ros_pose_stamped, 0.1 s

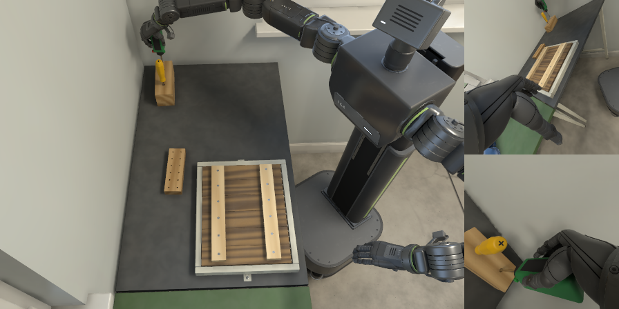R 458 -728 1004, -19 -23 -95, 89 -45 -7, 35, tips 18 2 104, 20 49 107, 2 51 108, -12 48 103, -26 46 93. L 332 340 1018, 0 0 -100, -50 87 0, 81, tips 13 10 103, 18 -89 104, 3 -90 105, -11 -90 102, -24 -88 86. Base. Camera 808 406 1993, -28 -46 -84, -85 53 0
right_pose: {position: {x: 0.4581, y: -0.7282, z: 1.0037}, orientation: {x: 0.841, y: 0.520, z: -0.143, w: 0.048}}
right_gripper: {position: 0.0352}
right_thumb: {thumb_x: 0.0181, thumb_y: 0.0022, thumb_z: 0.1043}
right_index: {index_x: 0.0201, index_y: 0.0494, index_z: 0.1070}
right_middle: {middle_x: 0.0017, middle_y: 0.0505, middle_z: 0.1080}
right_ring: {ring_x: -0.0124, ring_y: 0.0477, ring_z: 0.1027}
right_little: {little_x: -0.0258, little_y: 0.0460, little_z: 0.0927}
left_pose: {position: {x: 0.3320, y: 0.3404, z: 1.0179}, orientation: {x: 0.258, y: -0.966, z: 0.002, w: 0.000}}
left_gripper: {position: 0.0806}
left_thumb: {thumb_x: 0.0127, thumb_y: 0.0104, thumb_z: 0.1033}
left_index: {index_x: 0.0177, index_y: -0.0891, index_z: 0.1042}
left_middle: {middle_x: 0.0033, middle_y: -0.0895, middle_z: 0.1052}
left_ring: {ring_x: -0.0105, ring_y: -0.0901, ring_z: 0.1021}
left_little: {little_x: -0.0237, little_y: -0.0879, little_z: 0.0857}
base: {forward: 0.0000, left: 0.0000, turn_left: 0.000}

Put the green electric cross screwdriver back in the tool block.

right_pose: {position: {x: 0.4572, y: -0.7274, z: 0.9931}, orientation: {x: 0.841, y: 0.520, z: -0.144, w: 0.048}}
right_gripper: {position: 0.0204}
right_thumb: {thumb_x: 0.0112, thumb_y: 0.0192, thumb_z: 0.1023}
right_index: {index_x: 0.0181, index_y: 0.0388, index_z: 0.1036}
right_middle: {middle_x: 0.0028, middle_y: 0.0459, middle_z: 0.1062}
right_ring: {ring_x: -0.0101, ring_y: 0.0384, ring_z: 0.0986}
right_little: {little_x: -0.0235, little_y: 0.0438, little_z: 0.0920}
left_pose: {position: {x: 0.3313, y: 0.3412, z: 1.0179}, orientation: {x: 0.258, y: -0.966, z: 0.002, w: 0.000}}
base: {forward: 0.0000, left: 0.0002, turn_left: 0.000}
